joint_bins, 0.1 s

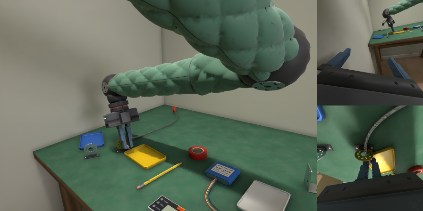R joints 35 60 -57 104 68 -99 18, 595 -439 836, -33 -12 -94, 34 -94 0, 11. L joints -28 56 -29 132 50 11 131, 408 173 909, 69 -72 -7, -68 -60 -43, 110. Torso joints 824. Camera -65 -431 1171, 94 -18 -29, -20 -98 -5

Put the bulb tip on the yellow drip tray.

128 130 126 132 123 130 117 0 128 128 128 128 128 128 128 255 128
